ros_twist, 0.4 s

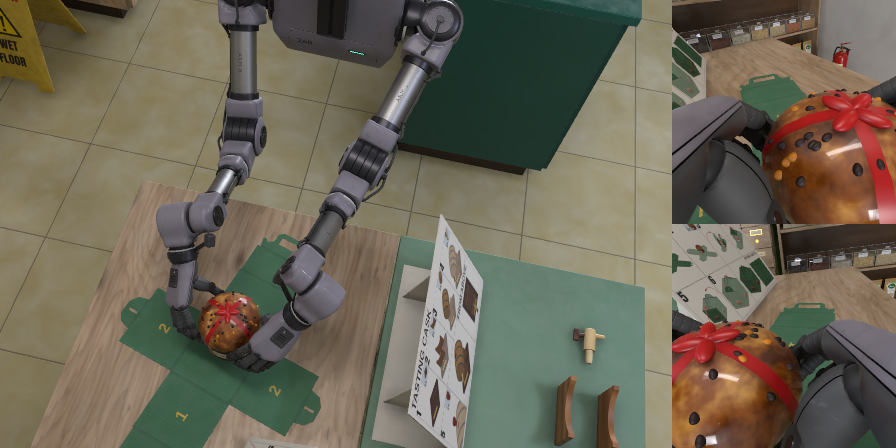R 698 -107 87, 19 64 -75, 96 -27 1, 86, tips 11 -4 124, 25 101 125, 5 93 125, -15 92 122, -37 91 108. L 724 -17 88, -14 -51 -85, -96 27 0, 84, tips 10 3 124, 25 -101 125, 5 -93 125, -15 -92 122, -37 -91 108. Base. Camera 1174 210 1488, -48 -7 -87, -23 97 5

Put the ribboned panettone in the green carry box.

right_twist: {linear: {x: 0.000, y: 0.000, z: 0.000}, angular: {x: 0.00, y: 0.00, z: 0.00}}
right_gripper: {position: 0.073}
right_thumb: {thumb_x: 0.001, thumb_y: -0.031, thumb_z: -0.001}
right_index: {index_x: 0.000, index_y: 0.017, index_z: -0.002}
right_middle: {middle_x: 0.000, middle_y: 0.008, middle_z: 0.000}
right_ring: {ring_x: 0.000, ring_y: 0.000, ring_z: 0.000}
right_little: {little_x: 0.000, little_y: 0.000, little_z: 0.000}
left_twist: {linear: {x: 0.000, y: 0.000, z: 0.000}, angular: {x: 0.00, y: 0.00, z: 0.00}}
left_gripper: {position: 0.072}
left_thumb: {thumb_x: -0.003, thumb_y: 0.012, thumb_z: -0.001}
left_index: {index_x: -0.001, index_y: -0.006, index_z: 0.000}
left_middle: {middle_x: 0.000, middle_y: -0.005, middle_z: 0.000}
left_ring: {ring_x: 0.000, ring_y: 0.000, ring_z: 0.000}
left_little: {little_x: 0.000, little_y: 0.000, little_z: 0.000}
cmd_vel: {linear: {x: 0.131, y: -0.052}, angular: {z: 0.001}}
